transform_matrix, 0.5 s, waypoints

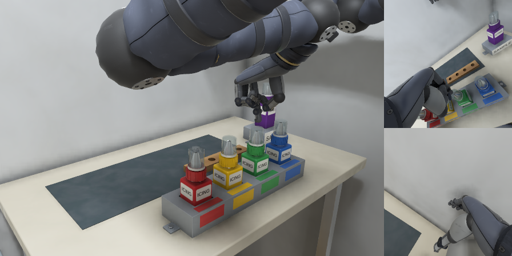R 680 -189 314, 0 0 -100, 100 0 0, 96, tips 15 -12 123, 21 106 124, 4 106 125, -13 107 122, -28 104 102. L 388 -47 163, 0 0 -100, -100 0 0, 0, tips 22 -44 81, 17 -47 124, 6 -44 74, -10 -40 66, -22 -39 60. Camera 21 504 374, 67 -66 -34, -70 -72 0
right matrix: 0.000 1.000 -0.001 0.680 1.000 0.000 0.000 -0.189 0.000 -0.001 -1.000 0.314; gripper: 0.096; thumb: 0.015 -0.012 0.123; index: 0.021 0.106 0.124; middle: 0.004 0.106 0.125; ring: -0.013 0.107 0.122; little: -0.028 0.104 0.102
left matrix: 0.001 -1.000 0.004 0.388 -1.000 -0.001 -0.004 -0.047 0.004 -0.004 -1.000 0.163; gripper: 0.000; thumb: 0.022 -0.044 0.081; index: 0.017 -0.047 0.124; middle: 0.006 -0.044 0.074; ring: -0.010 -0.040 0.066; little: -0.022 -0.039 0.060

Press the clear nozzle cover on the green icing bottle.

right matrix: 0.001 1.000 -0.001 0.681 1.000 -0.001 0.000 -0.190 0.000 -0.001 -1.000 0.314
left matrix: 0.001 -1.000 0.002 0.389 -1.000 -0.001 -0.001 -0.045 0.001 -0.002 -1.000 0.156; index: 0.017 -0.048 0.124; ring: -0.010 -0.040 0.067
